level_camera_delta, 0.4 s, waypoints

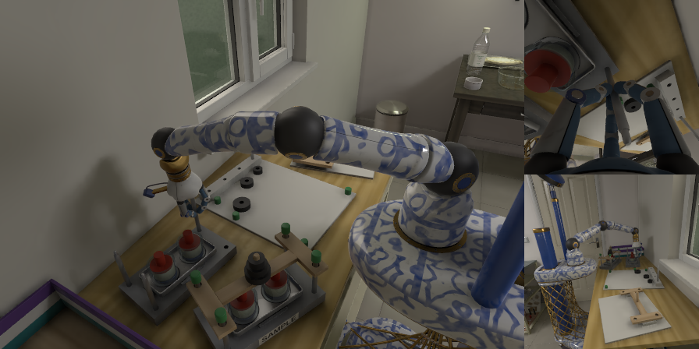R -224 632 730, 5 98 18, 23 -19 96, 6, tips 0 -7 146, 11 6 146, -12 7 146. Base. Camera 744, -3 58 82, 100 5 0

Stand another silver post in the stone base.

R500510500500500500494t500508496i489495494m510494494 B500500500
